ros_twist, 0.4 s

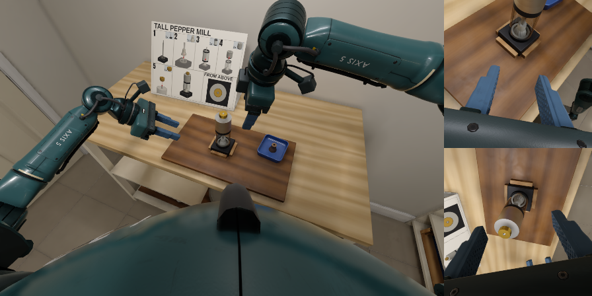R 470 -38 250, 25 13 -96, -97 3 -25, 78. L 492 174 140, 19 -74 -65, -97 -26 0, 44. Base. Head 4 52. Camera 104 4 562, 61 4 -79, 6 -100 0

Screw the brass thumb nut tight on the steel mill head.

right_twist: {linear: {x: -0.023, y: -0.025, z: 0.009}, angular: {x: 0.06, y: -0.10, z: 0.00}}
right_gripper: {position: 0.078}
left_twist: {linear: {x: 0.000, y: 0.000, z: 0.000}, angular: {x: 0.00, y: 0.00, z: 0.00}}
left_gripper: {position: 0.044}
cmd_vel: {linear: {x: 0.000, y: 0.000}, angular: {z: 0.000}}
head: {pan: 0.00, tilt: 0.00}
